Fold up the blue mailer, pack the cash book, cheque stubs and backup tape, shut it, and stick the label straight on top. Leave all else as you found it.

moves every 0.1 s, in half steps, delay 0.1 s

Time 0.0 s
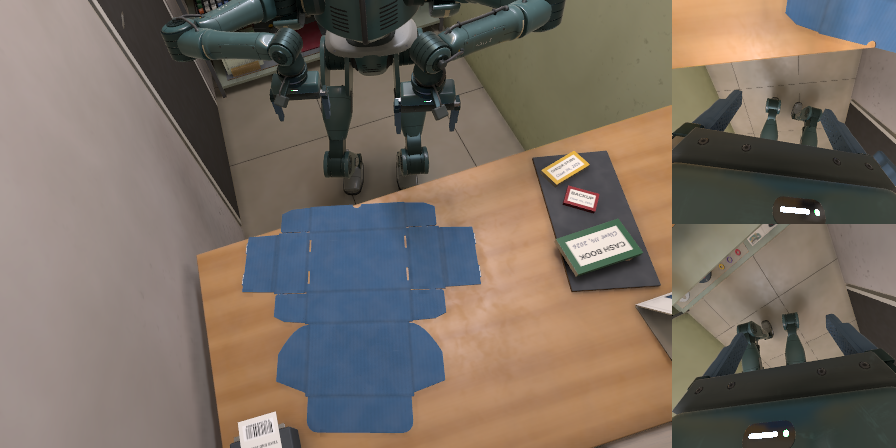C561 R452715444500600500400500505110e385670475 L526706419500600500400500505110e589663459

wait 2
L498500494497502500500
L495502484491504502500
L490502473487506502500
L487502462482508503500
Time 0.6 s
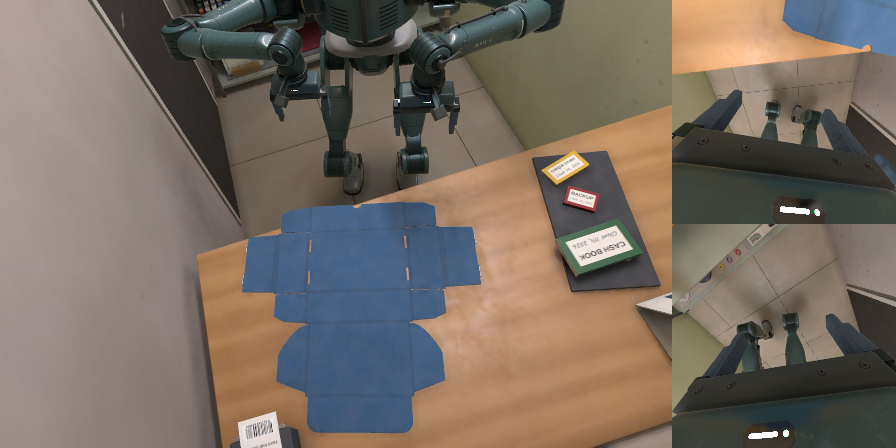C561 R452715444500600500400501505110e385670475 L525706417499600496400500507110e589663459

L484500452476510505500e493496498
L481496442471514504500e494494499
L479490431465518503500e493496498
L476484423460522503500e492498496
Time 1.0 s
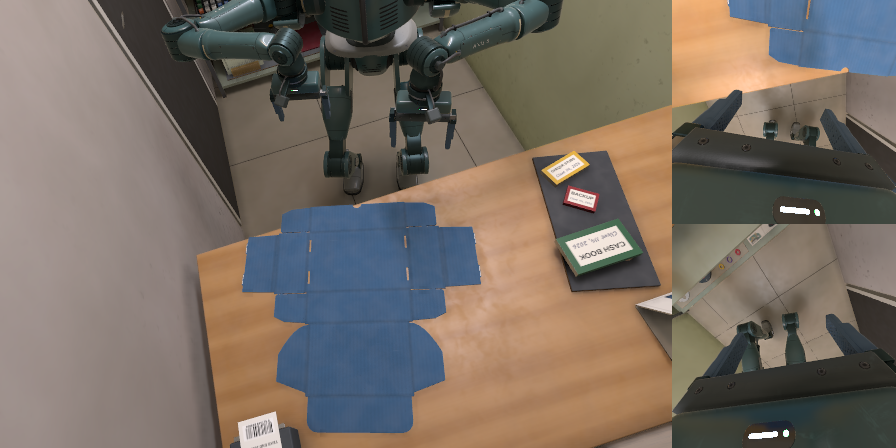C561 R452715444500600500400500505110e385670475 L521705406496598478401499515110e587663459

L472478416453526500500e492498496
L469470411449532498500e489498496
L463458410444536495500e489498496
L459446411440540490500e486496495
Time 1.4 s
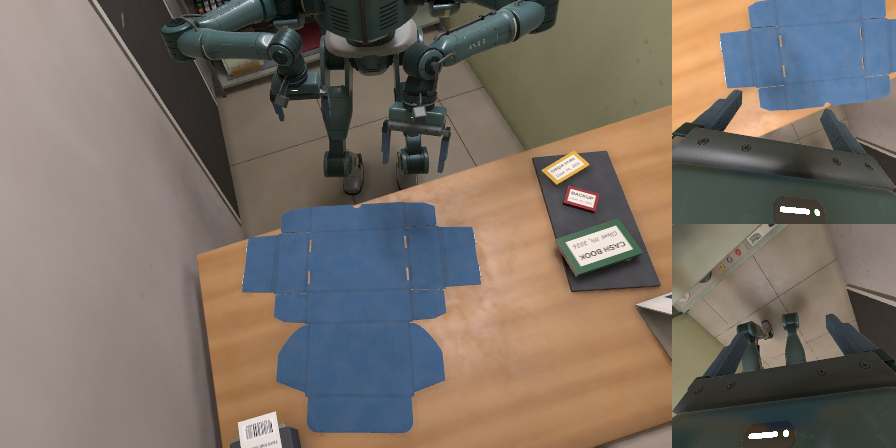C561 R452715444500600500400500505110e385670475 L515700388488585449407508535110e585662458

L450432415434544484500e485496494
L443424423430548480500e485498494
L434416437427554472500e482498493
L427412455422556466500e484498495
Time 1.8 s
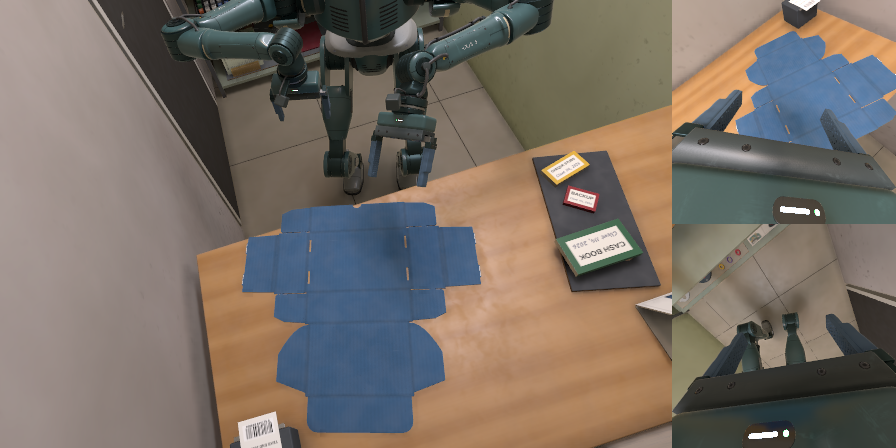C561 R452715444500600500400500505110e385670475 L504686371475555420425541552110e582662456

L418412474420560460500e484496495
L408416496418562454500e484496495
L400428520415564449500e484498495
L395446543413566443500
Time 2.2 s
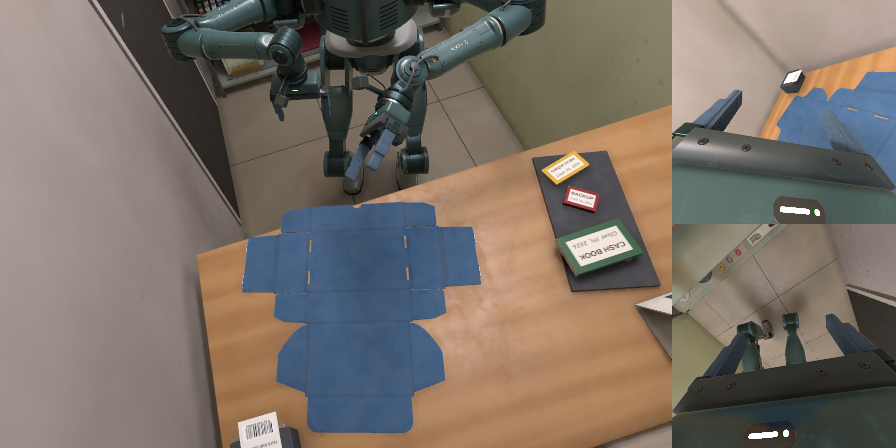C561 R452715444500600500400500505110e385670475 L486668366449518416467586538110e578661455

L398472561412566436500
L403496574412566431500
L415514580404564427500
L433524574398560426500
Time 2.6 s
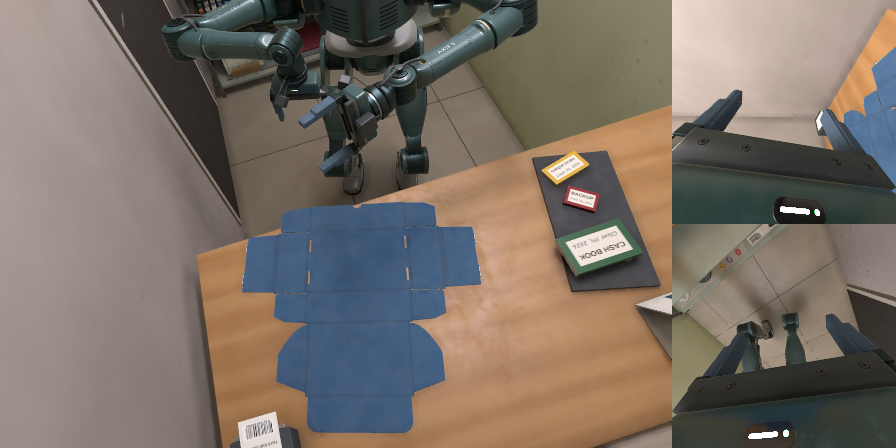C561 R452715444500600500400500505110e385670475 L465664380417504444520595478110e574660454

L454532559395554429500
L469538548397552435500
L480548540398552436500
L493558530402552438500
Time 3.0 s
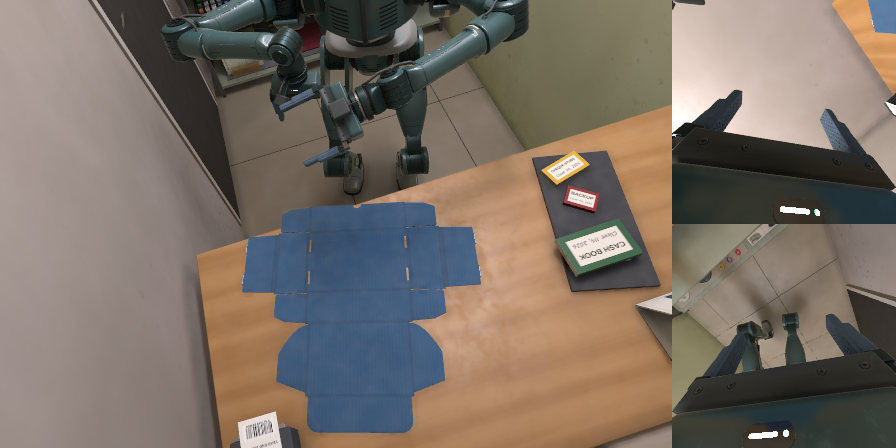C561 R452715444500600500400500505110e385670475 L456671392406519472533534412110e569661452

L504564522406552440500
L515570514410552440500
L525570507418554439500
L535568497426554440500e480502497
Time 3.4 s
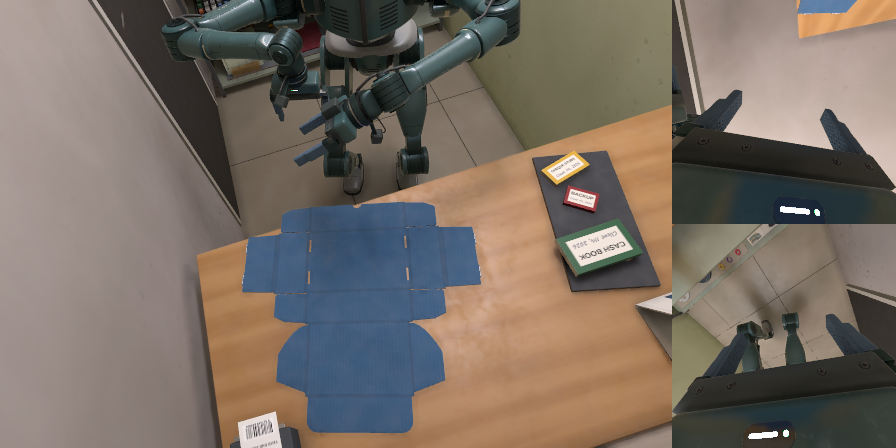C561 R452715444500600500400500505110e385670475 L457685396413547485495461408110e565662451

L544566489431554441500e482508496
L551562485438552444500e485506496
L557556480445550443500e486504498
L561546478454548445500e482504496
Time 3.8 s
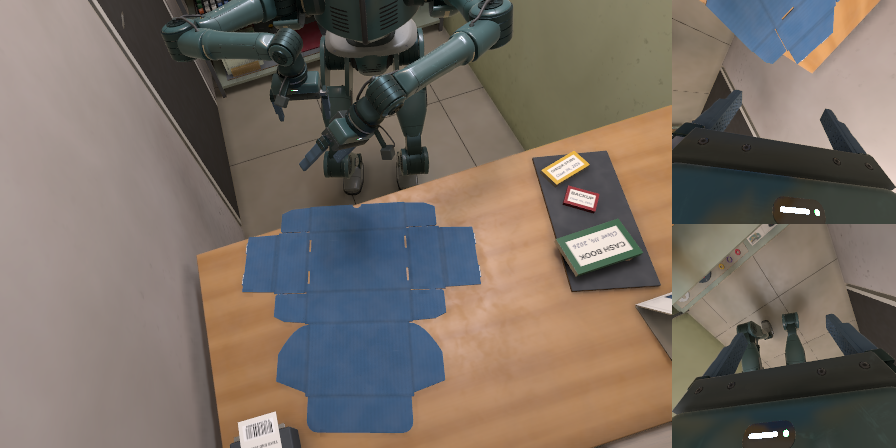C561 R452715444500600500400500505110e385670475 L467698394434574486442438447110e561663450

L562540476462546446500e480504497
L561532475467542449500e483504498
L559526479473538453500e488506497
L557518480479534455500e486502498
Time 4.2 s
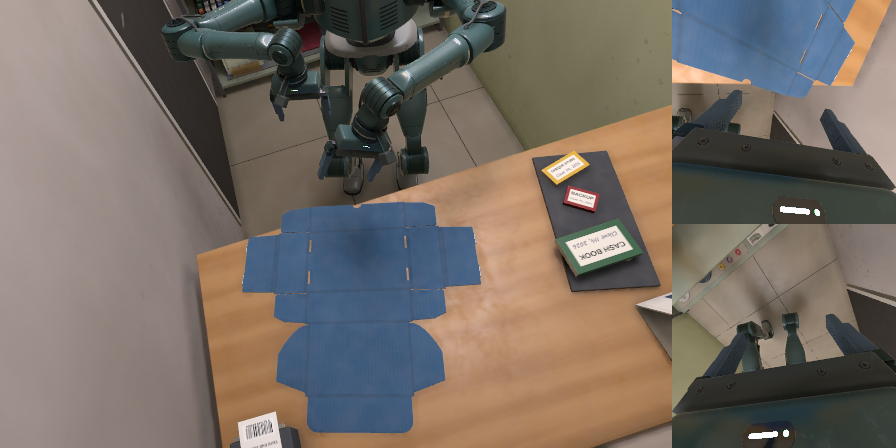C561 R452715444500600500400500505110e385670475 L480706389461590481410458487110e558664450

L556514481485530459500e486502498
L550510483487528462500e489502498
L542506486491524467500e490502500
L536502488493518473500e492502499
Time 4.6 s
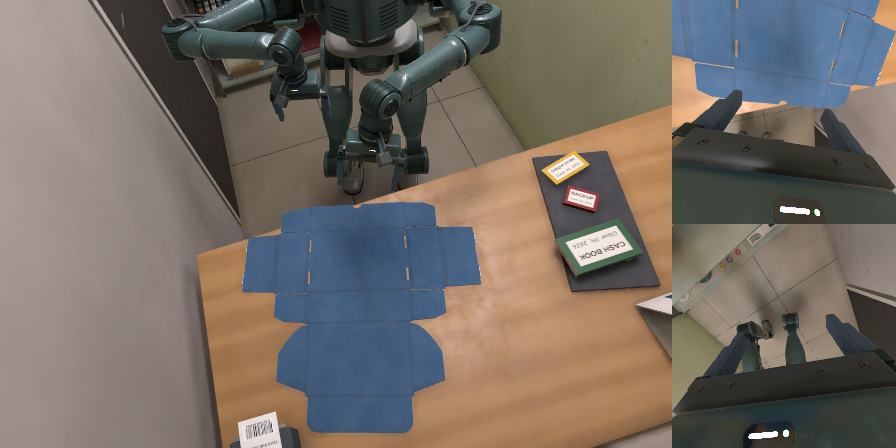C561 R452715444500600500400500505110e385670475 L491709385483596476402486511110e556665449

L531502492496514478500e496504501
L525502494497512482500
L516500495498508487500
L510498497500504493500
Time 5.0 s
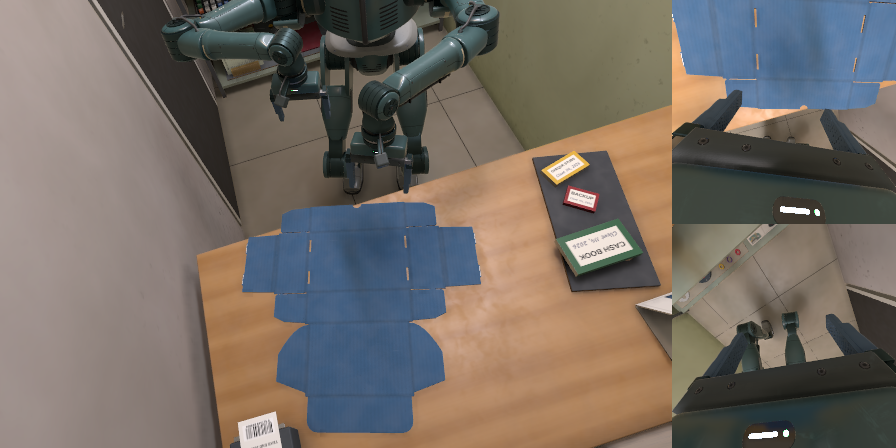C561 R452715444500600500400500505110e385670475 L497709383496597474402501522110e555666449

hold
hold
hold
B503500502
B512501508
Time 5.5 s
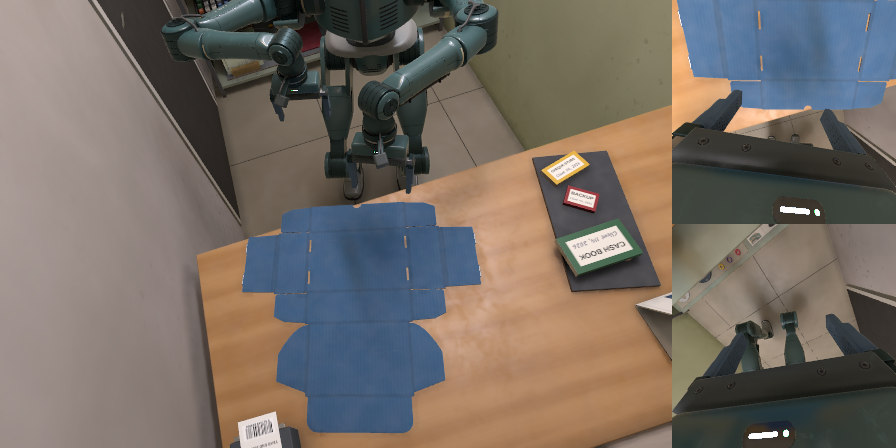C561 R452715444500600500400500505110e385670475 L498709383497597474403503523110e554665449

B526503517
L500504497500500500500 B541504527
B552505534
L500502497 B558506538
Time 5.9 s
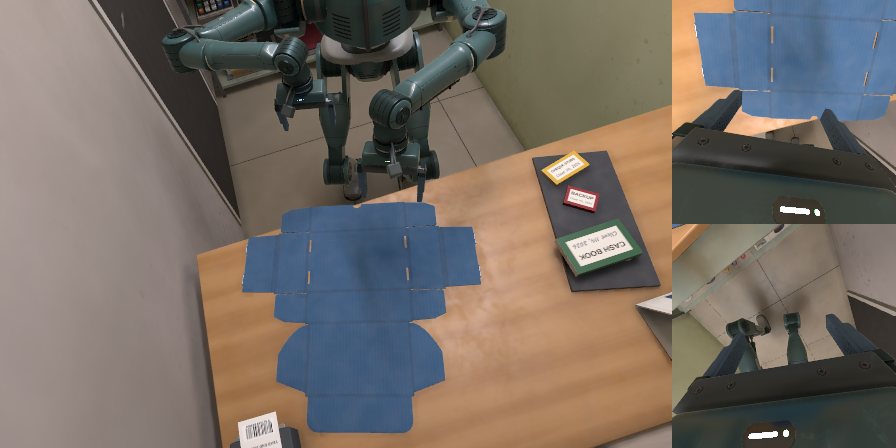C561 R457715433501600499400501500110e388670460 L506709374498597474402503518110e559665442

B560507539
B558507539
B552506535
B543505529
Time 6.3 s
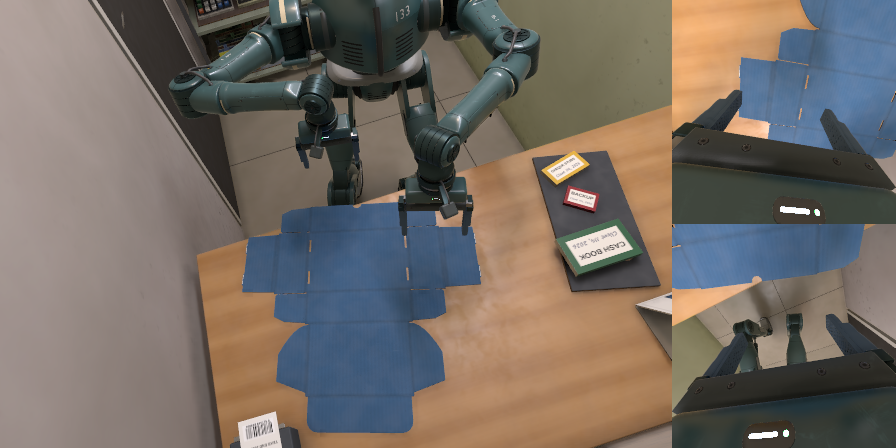C561 R472715403501600500401500489110e400670423 L527709351501597474400503507110e572665425

B530503520
B516502511
hold
hold
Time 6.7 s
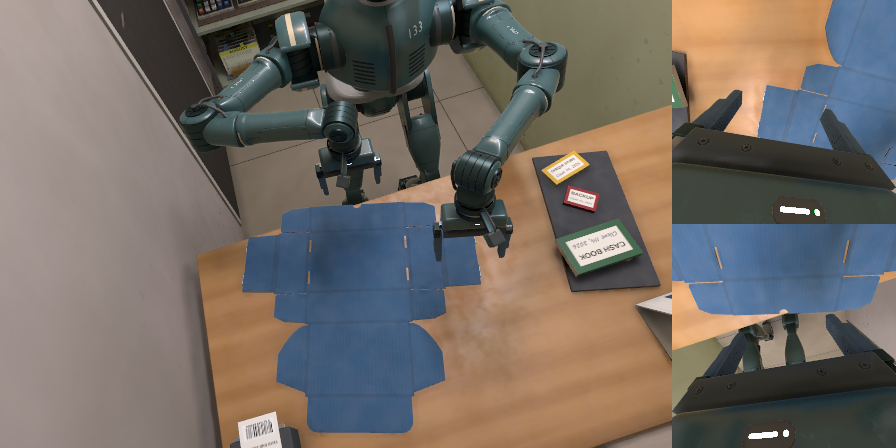C561 R482715388500600500402500482110e409670403 L540710339503597474400503500110e580665416

hold
hold
hold
hold
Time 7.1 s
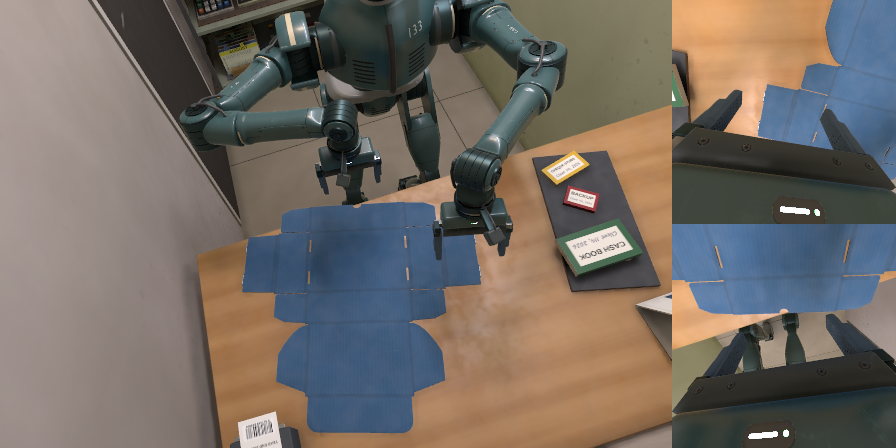C561 R482715389501600500402500482110e409670404 L540709340503597474400503500110e580665417

R462512493500504500460 L496514495500500500460
R425524486501508502460 L494530489500500500460
R401534481500510503460 L490544483500500500460
R397534479500510503460 L492550479500500500460
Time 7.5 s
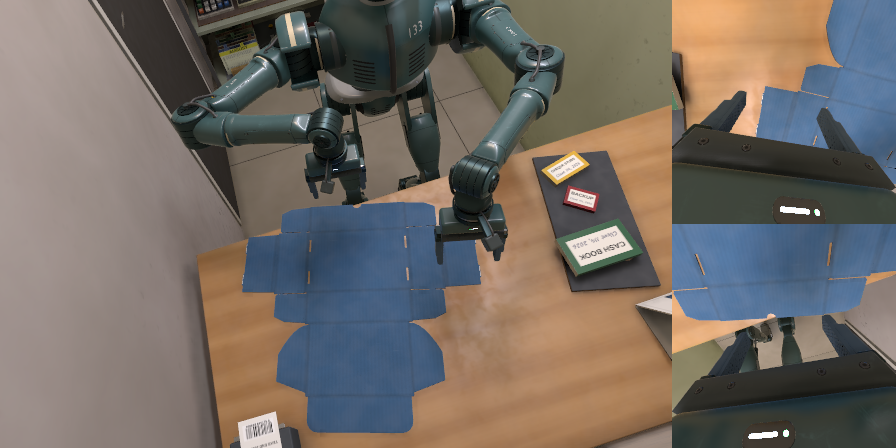C561 R472718387500600500401500486096e403673407 L539713338503597474400503501095e579667416

R396534480500512503460 L491556477500500500460
R395534479500512503460 L488560477500502500460
R396534480500510503460 L489562478500502500460
R396536480500510503460e455512563 L493564480500500500460
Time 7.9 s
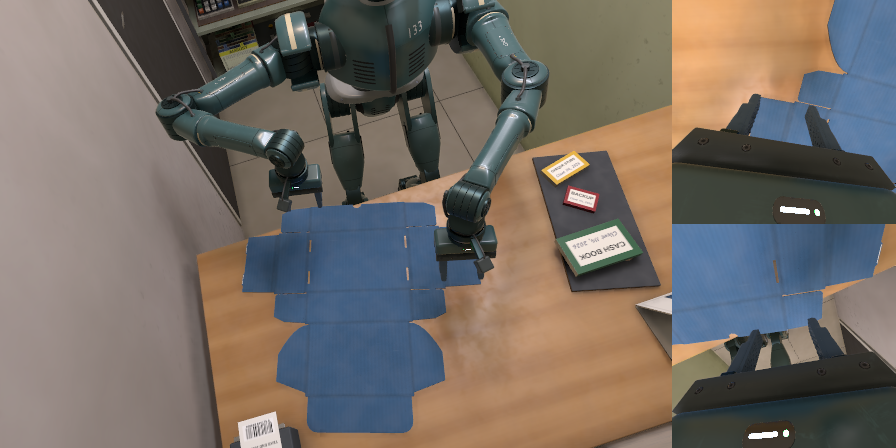C561 R449726383498600500400498494060e389679420 L537725333503597475400503501059e573673413

R401544481500510503460 L495560484500500500460
R415552483500510503460 L496554491500500500460
R446562491501506502463 L498544494500500500463
R479560498500502500500 L499534496
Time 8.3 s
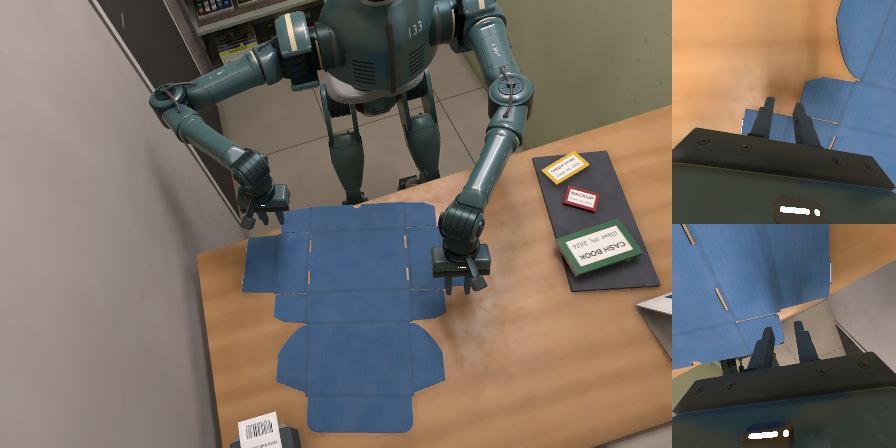C561 R430736379497600500400497501024e381682432 L536738330503597475400503501023e568681412

R497538500 L500520497
hold
hold
hold
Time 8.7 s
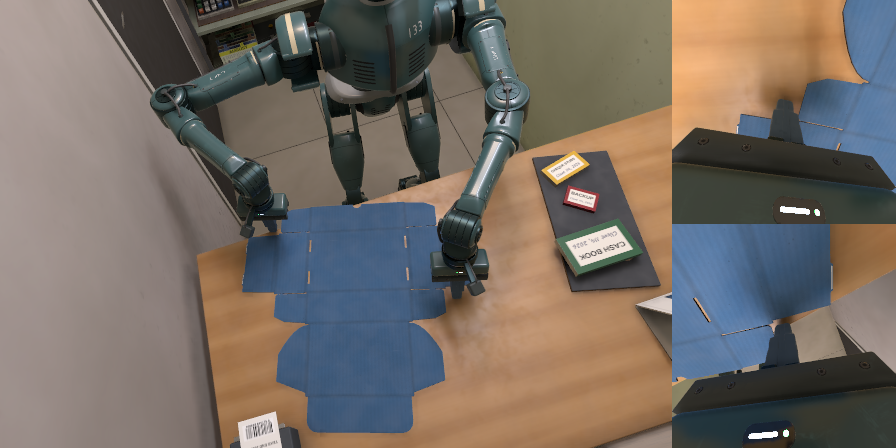C561 R428743379497600500400497501000e380684434 L536741330503597475400503501000e567683412

hold
R500502500 L500500500
R500514503 L501510502
R498524504 L501520502
R497520502 L503518500
R500508500 L502510503
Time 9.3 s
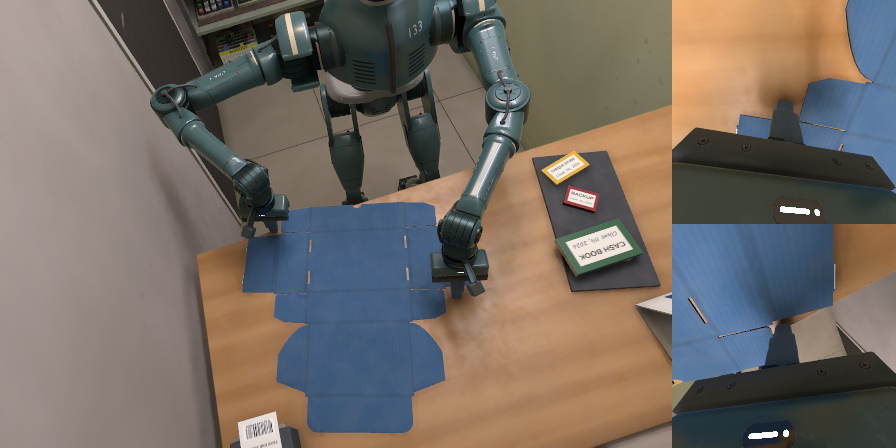C561 R428745380497600500400497501000e380684434 L536743330503597475400503501000e567684412

R512506496501496502500 L511508522502496499500
R524504492501492502500 L522508546504492499500
R541504492499488498500 L535510557510490500500
R549504496499488498500 L546514558513486500500
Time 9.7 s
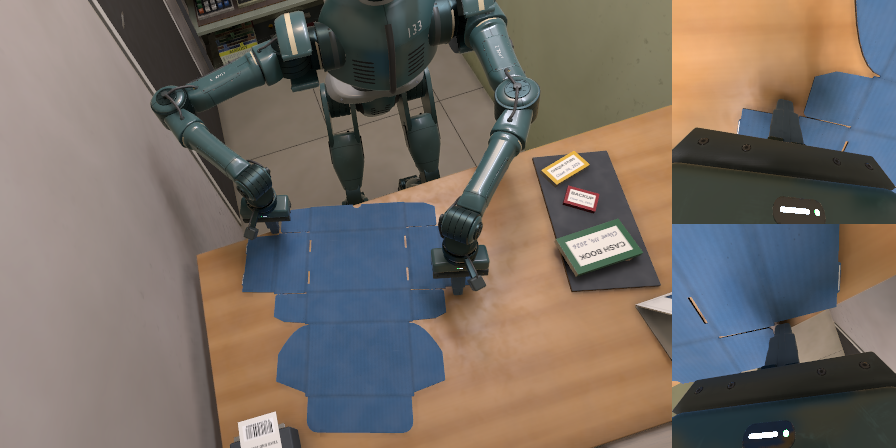C561 R430745379496600500400496499000e380684432 L538743334504597475400503499000e574683413

R553502498502486499500 L552514556516484501500
R554502499502486499500 L555514557516486501500
R552504499500486500500 L559512556514486499500
R552504499500484500500 L561512555514486499500
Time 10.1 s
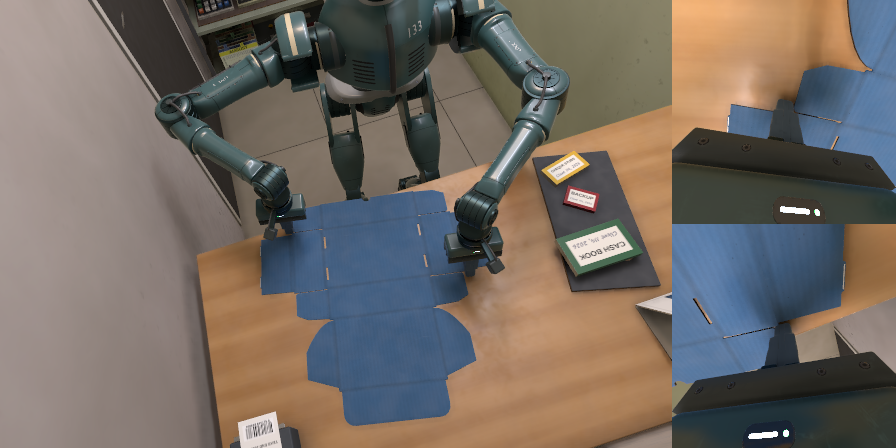C561 R439745378496600500401496489000e384685426 L547743345504598483401502489000e587681416

R553504501500484500500 L559510553514486499500
R554502502500486497500 L557510553513488500500
R554502505500488497500 L555508551513488500500
R554502505500490497500 L556508548514490502500
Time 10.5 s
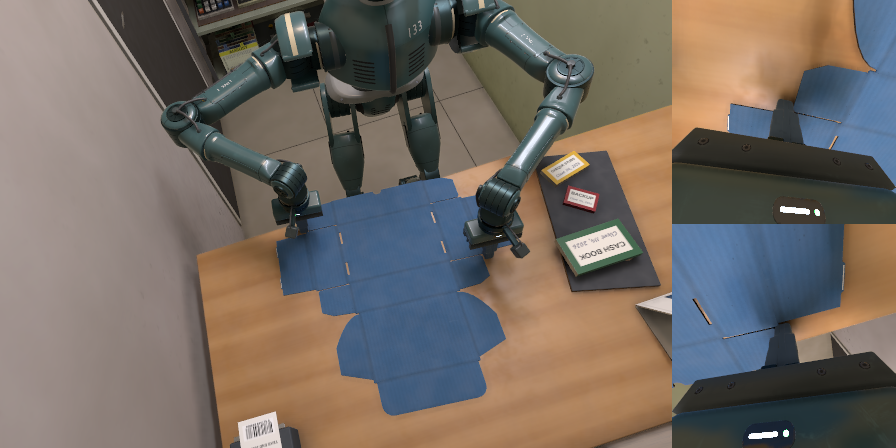C561 R449745379495600499402495479000e389685419 L559744355505599491402503480000e600680422

R552502506500492497500 L555506547514490502500
R546502508500492497500 L552504543514492502500
R529502506 L533504528508494501500
R513502500 L513504510
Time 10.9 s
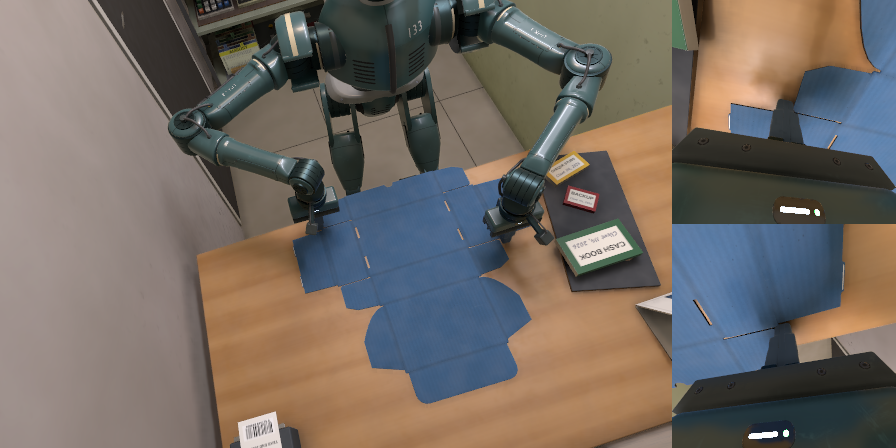C561 R458745380496600499404496473000e394685413 L570744364503600500404503473000e609680428

hold
hold
R501502502 L498476501
R497502502 L487450502
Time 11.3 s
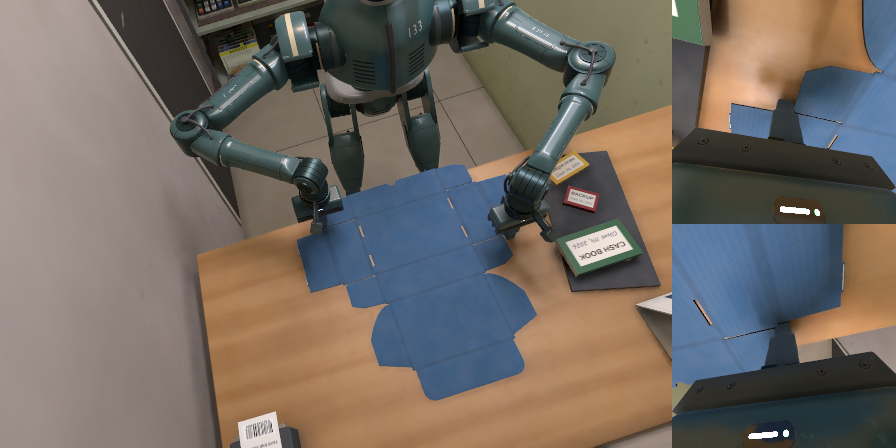C561 R460745380496600499404496473000e395685413 L571744366503600501404503472000e610680429

R494502505 L453452507
R492502506 L419476515500502503500
R494502505 L403492520
R494502505 L401498521500500503500
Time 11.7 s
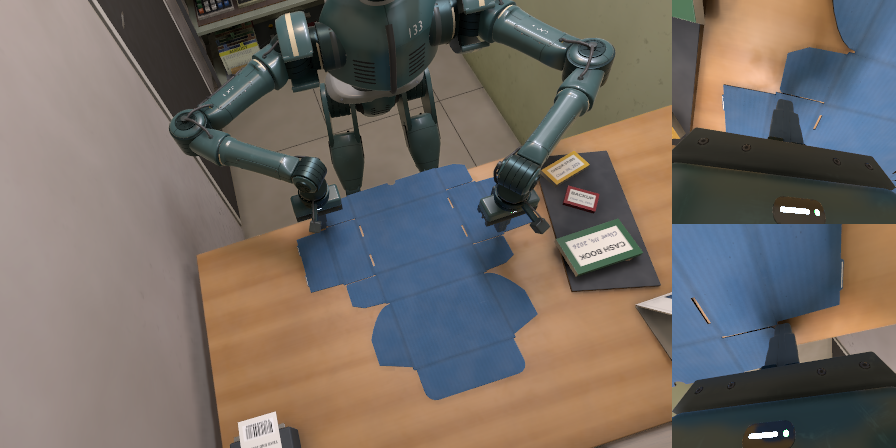C561 R459745381497600499404497473000e394685414 L562736368502600501404503473000e607676427

R492502506 L401500521
R492502506 L401500521500500503500e454494475
R492502503 L401500521e449490475
R492502503 L407504519500500503500
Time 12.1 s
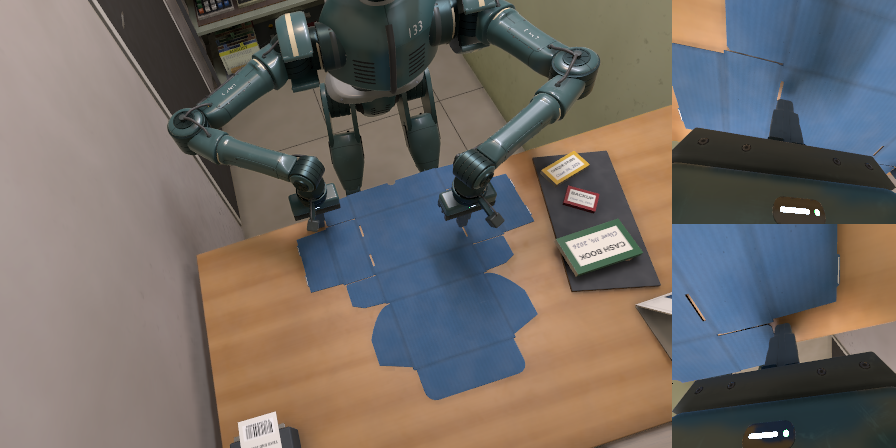C561 R458745382497600499404497473000e393685415 L541736372501600501404501473000e598676421

R491502504 L435524513
R492502506 L470544507
R494502505 L491544502498500501500
R495502504 L497532500
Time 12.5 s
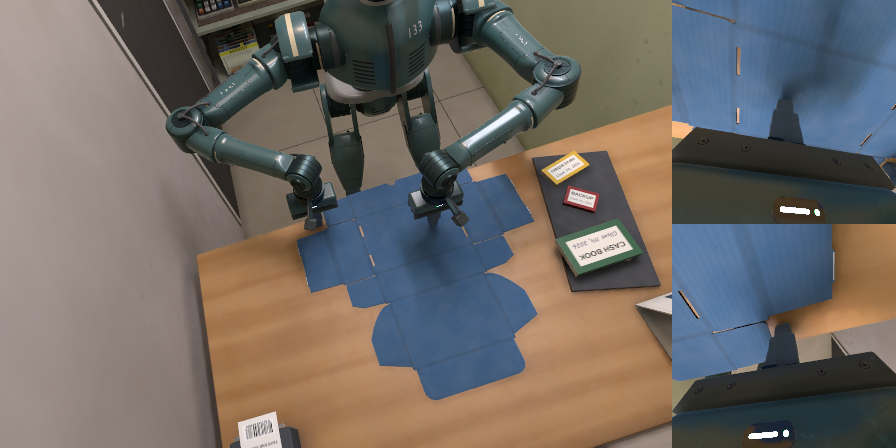C561 R457745382497600499404497473000e392685416 L527741375500600501404500473000e590677417

R495502504 L500518500
hold
hold
hold
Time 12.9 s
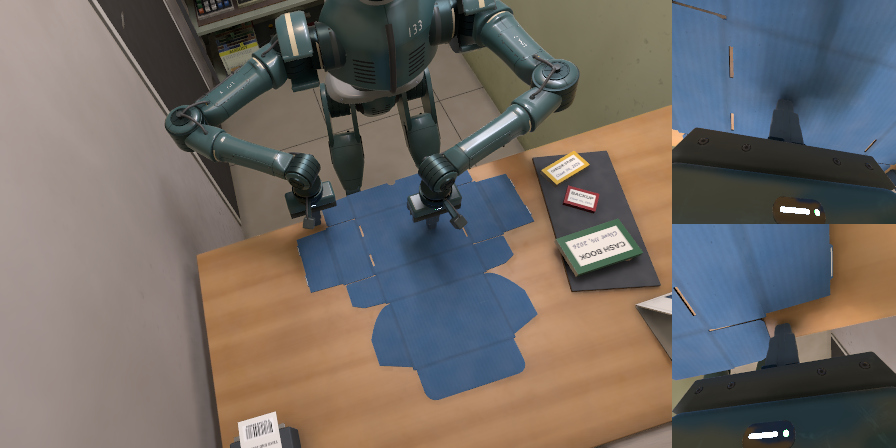C561 R456745383497600499404496473000e391685417 L527743375500600499404500473000e590679417

R508502501
R516502505
R521502505
R517500502
R511488502
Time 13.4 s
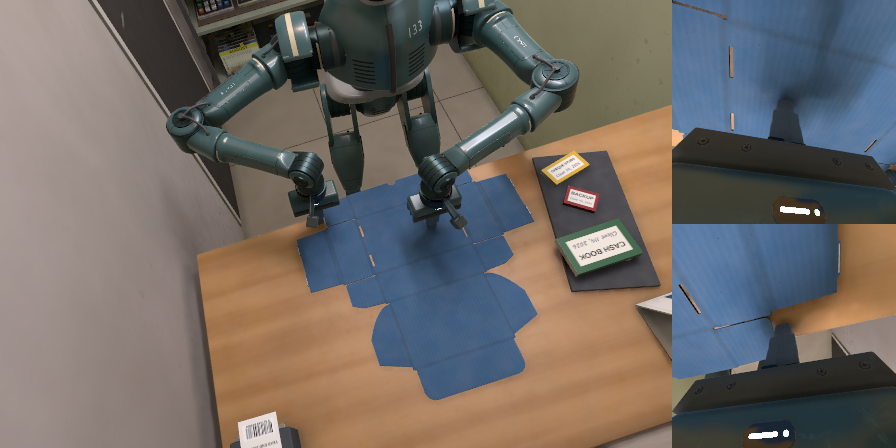C561 R458745384496600499404496473000e393686415 L527743375500600499404500473000e590679417

R507472500
R511462502
R516458501
R521456505
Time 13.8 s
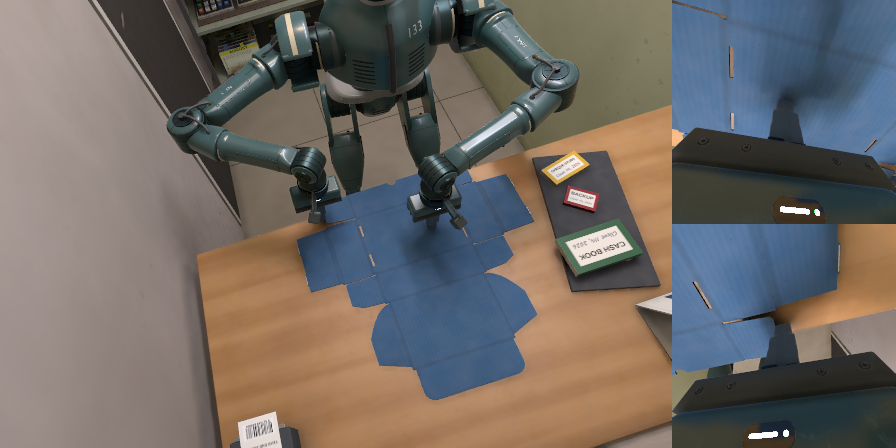C561 R460741384496600499404496473000e394684414 L527743375500600500404500473000e590679417

R521462505500498497500
R498486497501498492500
R474510489502500486500
R466528488505502484500
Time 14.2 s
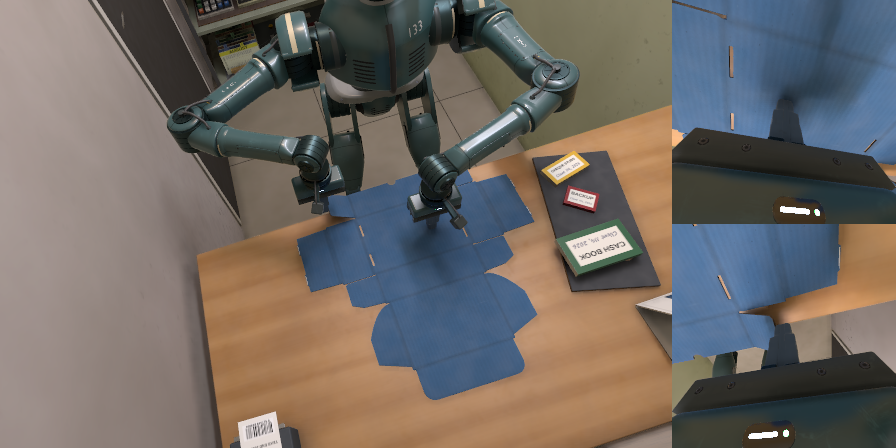C561 R462734385498600500404498472000e394682414 L527743375500600500404499473000e590679417

R476536491507500482500
R491536494504500482500
R503532498504500482500
R514520502505500486500
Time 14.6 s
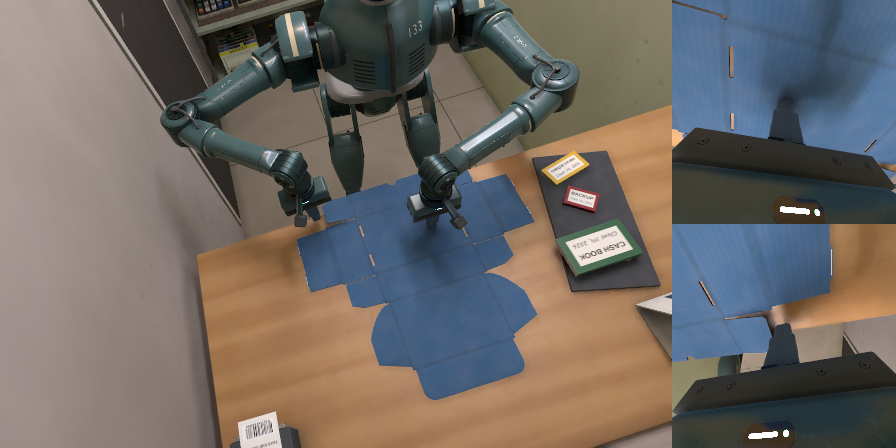C561 R457741383511599503404511473000e388686421 L527743375500600500404500473000e590679417

R522504506504500489500
R525482507503500488500e500490500 Le500504500
R525466507503500488500
R534454509503498490500
